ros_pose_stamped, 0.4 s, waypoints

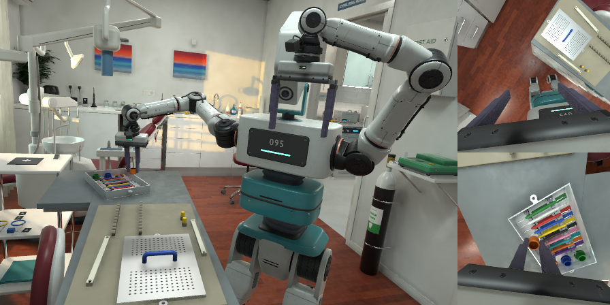R 118 -664 91, -17 -10 -98, 53 -85 0, 28. L 287 104 400, 0 0 -100, 0 -100 0, 128. Base. Camera 1075 347 497, -85 -48 -21, -50 86 9
right_pose: {position: {x: 0.1185, y: -0.6640, z: 0.0914}, orientation: {x: 0.957, y: 0.274, z: -0.095, w: 0.025}}
right_gripper: {position: 0.0283}
left_pose: {position: {x: 0.2869, y: 0.1035, z: 0.3999}, orientation: {x: 1.000, y: 0.000, z: 0.000, w: 0.001}}
left_gripper: {position: 0.1280}
base: {forward: 0.0000, left: 0.0000, turn_left: 0.000}

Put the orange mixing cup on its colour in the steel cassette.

right_pose: {position: {x: 0.0575, y: -0.8169, z: 0.0813}, orientation: {x: 0.868, y: 0.487, z: -0.089, w: 0.050}}
right_gripper: {position: 0.0000}
left_pose: {position: {x: 0.2869, y: 0.1033, z: 0.3998}, orientation: {x: 1.000, y: 0.000, z: 0.000, w: 0.000}}
